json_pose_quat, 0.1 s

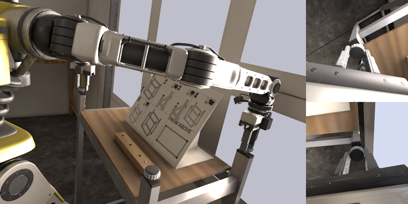R 392 -664 116, 0 0 -100, 91 -42 0, 37. L 454 135 115, 0 0 -100, 27 -96 0, 37. Base. Camera -331 -621 421, 87 39 -30, 45 -88 14
{"right": {"position": [0.392, -0.664, 0.116], "rotation": [0.002, 0.842, 0.540, 0.001], "gripper": 0.037}, "left": {"position": [0.454, 0.135, 0.115], "rotation": [0.000, 0.991, 0.135, 0.000], "gripper": 0.037}, "base": [0.000, 0.000, 0.000]}

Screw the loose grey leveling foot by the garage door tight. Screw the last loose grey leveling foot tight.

{"right": {"rotation": [0.001, 0.949, 0.317, 0.000], "gripper": 0.027}, "left": {"position": [0.455, 0.134, 0.114], "rotation": [0.000, 0.993, -0.114, 0.000], "gripper": 0.027}}
